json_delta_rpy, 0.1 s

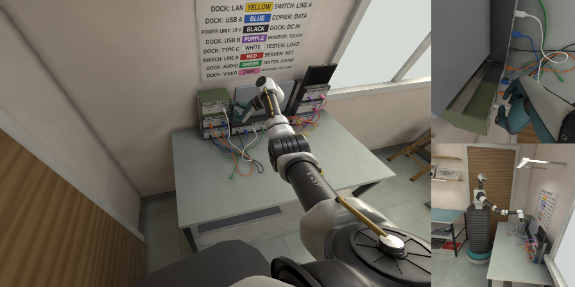R 673 -331 1005, 60 80 -8, -10 -3 -99, 7, tips 18 31 106, 18 62 108, 6 44 74, -10 41 65, -22 39 60. Base. Head -21 47. Camera 74 -34 1498, 63 -25 -74, -37 -93 0

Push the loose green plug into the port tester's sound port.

{"arm": {"position": {"x": -9.5, "y": 0.1, "z": 4.2}, "rotation": {"roll": -0.9, "pitch": -2.0, "yaw": 2.8}, "grip": 0.09, "ring": {"ring_x": 0.0, "ring_y": -1.1, "ring_z": 1.0}}}
